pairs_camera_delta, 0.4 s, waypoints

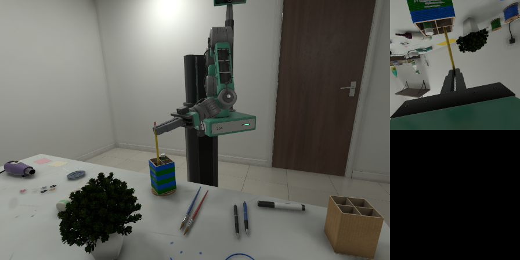R -125 1 637, -73 36 -59, 67 16 -73, 7. Camera 392, -4 -97 -25

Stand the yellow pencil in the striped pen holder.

position x=+3 y=+64 z=+17 rotation rx=+0.0 ry=-0.1 rz=+0.0 grip=-7
